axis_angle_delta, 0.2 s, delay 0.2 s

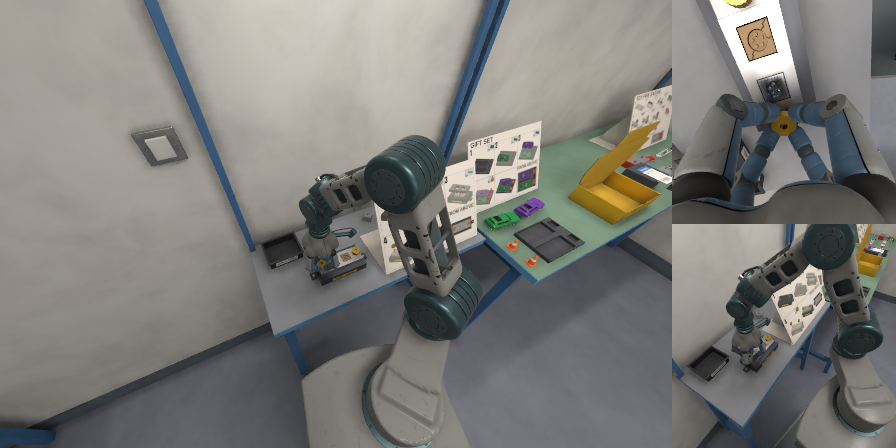R 476 85 65, 0 0 -100, -65 76 0, 21, tips 0 -20 156, 20 0 157, 0 20 156, -21 0 156. Base. Camera 17 145 761, 66 -15 -74, -23 -97 0

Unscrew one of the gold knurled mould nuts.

position: 0.0 0.0 0.1; rotation: 0.00 0.00 1.00 53.6; gripper: 0.7; thumb: 0.0 1.3 -0.6; index: -2.1 0.0 -1.1; middle: 0.0 -1.9 -1.0; ring: 2.0 0.0 -1.1
base: 0.0 0.0 0.0
